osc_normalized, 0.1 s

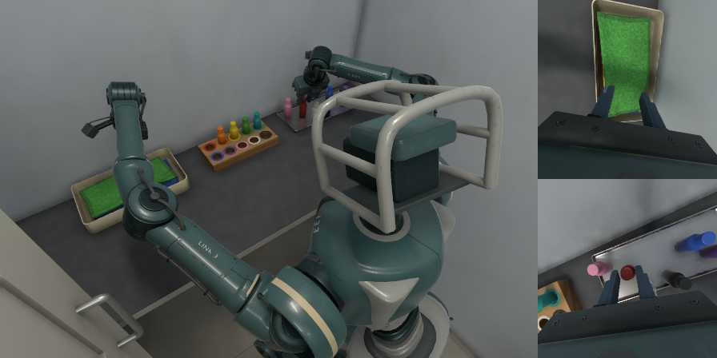R 534 -412 81, 35 -16 -92, -40 -91 0, 28. L 647 189 154, 23 14 -96, 91 -39 16, 44. Base. Camera -73 391 781, 47 -47 -75, -72 -69 -2

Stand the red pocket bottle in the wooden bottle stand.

[0.000, 0.000, 0.000, 0.000, 0.000, 0.000, 0.60, 0.000, 0.000, 0.000, 0.000, 0.000, 0.000, 0.20, 0.000, 0.000, 0.000]
